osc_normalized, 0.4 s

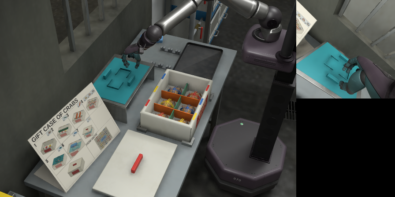R 646 417 238, -1 0 -100, 100 4 -1, 32, tips 15 24 124, 24 71 125, 6 71 125, -10 40 66, -21 39 59. Base. Camera -12 1779 1429, 28 -67 -69, -92 -39 0

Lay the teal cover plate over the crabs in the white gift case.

[0.016, 0.003, -0.036, 0.005, 0.000, -0.030, 0.46, -0.007, -0.010, 0.004, -0.001, -0.003, 0.001, 0.000, -0.003, 0.001, 0.002, -0.001, 0.007, 0.000, 0.001, 0.007, 0.000, 0.000, 0.000]
